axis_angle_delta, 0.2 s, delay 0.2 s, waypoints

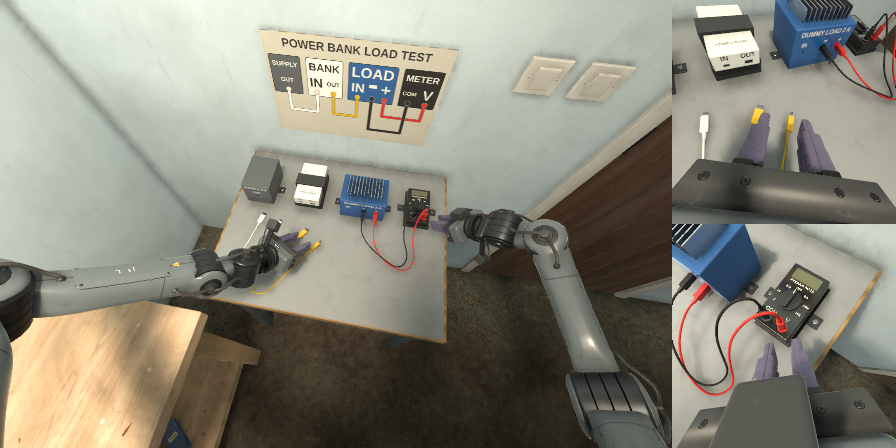R 616 -298 78, 51 36 -78, 57 -82 0, 21. L 554 102 78, 59 -50 -64, -65 -76 0, 36. Base. Head 0 62. Camera 224 0 808, 47 0 -88, 0 -100 0

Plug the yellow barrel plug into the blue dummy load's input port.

right position: -3.2 -2.3 4.4; rotation: -0.47 -0.86 -0.19 0.4; gripper: 3.6
left position: -0.4 -1.3 -0.8; rotation: 0.02 -0.02 -1.00 2.6
base: 0.0 0.0 0.0
